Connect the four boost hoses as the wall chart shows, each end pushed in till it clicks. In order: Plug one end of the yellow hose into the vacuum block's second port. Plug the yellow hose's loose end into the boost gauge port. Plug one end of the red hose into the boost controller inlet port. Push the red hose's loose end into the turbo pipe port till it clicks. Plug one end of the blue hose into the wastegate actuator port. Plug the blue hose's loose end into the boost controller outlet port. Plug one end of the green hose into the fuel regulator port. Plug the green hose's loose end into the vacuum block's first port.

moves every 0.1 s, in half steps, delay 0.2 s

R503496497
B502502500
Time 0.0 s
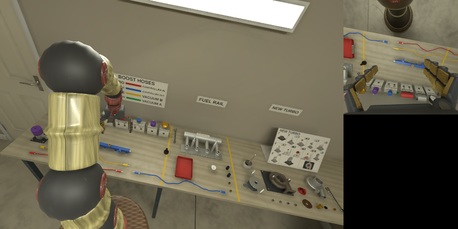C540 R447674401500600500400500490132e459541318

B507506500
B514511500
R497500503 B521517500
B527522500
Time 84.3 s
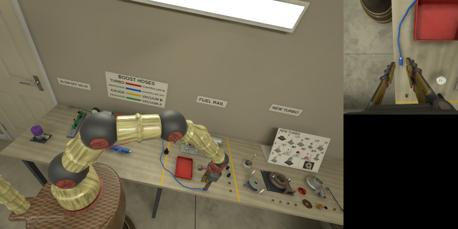C540 R588736366500600500509500600034e512597346

hold
R497496497
hold
hold
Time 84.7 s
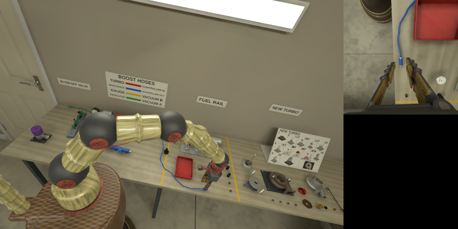C540 R588736366500600500508500600034e511597346

R497516497500500500489
R497536497
R497548497
R501546499
R500540497
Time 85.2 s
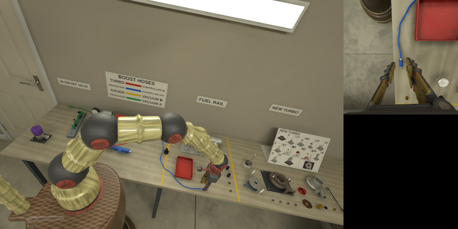C540 R588740366500600500508500600034e512600346

R497532497
R497518497
hold
R499496499500500500467
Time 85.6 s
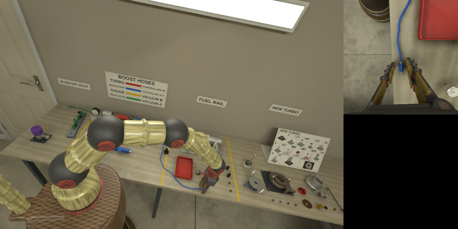C540 R588750366500600500508500600034e515607346

hold
hold
hold
hold
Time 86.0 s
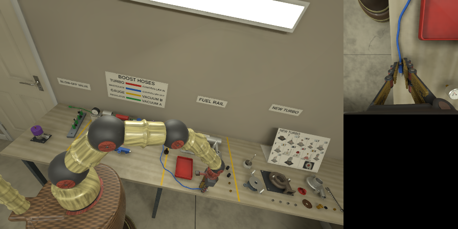C540 R588751366500600500508500600015e516608347

hold
hold
R497496497
hold
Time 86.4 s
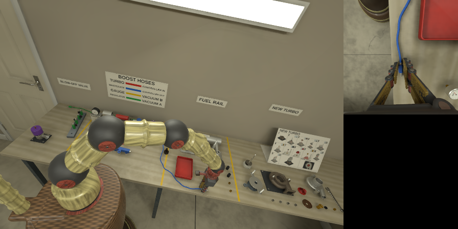C540 R588751366500600500508500600014e516608347

hold
hold
hold
hold
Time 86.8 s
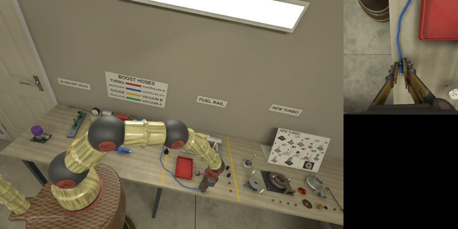C540 R588751366500600500508500600013e515608347

R493470502
R486440506501496499500
R474410514501488499500
R454396520499480501500
